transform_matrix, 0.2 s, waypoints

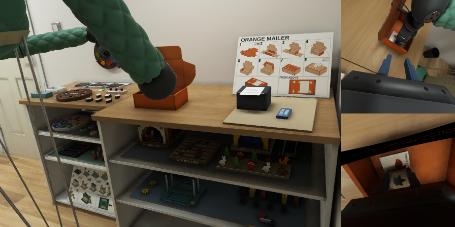R 788 -23 28, 0 0 -100, 7 -100 0, 44. L 771 142 194, 4 -64 -77, -92 -32 22, 36. Base. Camera -278 -783 400, 80 51 -33, 50 -86 -9
right matrix: 0.997 0.071 0.003 0.788 0.071 -0.997 0.000 -0.023 0.003 0.000 -1.000 0.028; gripper: 0.044
left matrix: 0.385 -0.922 0.039 0.771 -0.697 -0.318 -0.643 0.142 0.605 0.220 -0.765 0.194; gripper: 0.036
base: 0.000 0.000 0.000

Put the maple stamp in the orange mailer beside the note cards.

right matrix: 0.997 0.071 0.000 0.788 0.071 -0.997 -0.001 -0.023 0.000 0.001 -1.000 0.029; gripper: 0.057
left matrix: 0.385 -0.922 0.039 0.771 -0.698 -0.318 -0.641 0.142 0.604 0.219 -0.766 0.194
